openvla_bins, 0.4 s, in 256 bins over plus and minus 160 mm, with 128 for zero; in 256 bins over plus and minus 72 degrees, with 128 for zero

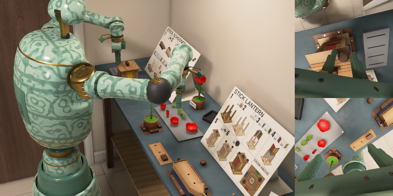R 137 2 1769, 0 86 51, -11 51 -85, 110. L -162 -208 2281, 1 86 52, 8 -52 85, 34. Base. Camera 1143, 0 -86 -51

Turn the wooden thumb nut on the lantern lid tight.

128 128 128 128 128 128 255 128 128 128 128 58 87 79 128 128 128
